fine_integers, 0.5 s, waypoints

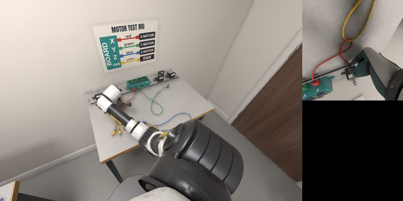R 557 -475 38, 43 -81 -39, 31 54 -79, 0, tips 16 37 125, 16 52 125, 7 43 65, -10 40 58, -21 41 53. Base. Head -58 45. Camera 49 -72 632, 35 -60 -71, -85 -53 3
55651,-47465,3758,696,22368,-12930,0,1588,3656,12455,1649,5213,12543,664,4342,6473,-961,3998,5840,-2148,4066,5264,0,0,0,-10111,7768

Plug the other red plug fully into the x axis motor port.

56245,-47872,3968,692,22275,-12938,0,1788,6056,11455,2062,3009,11446,664,4442,6273,-1057,4147,5674,-2158,4199,5102,0,0,0,-10100,7768
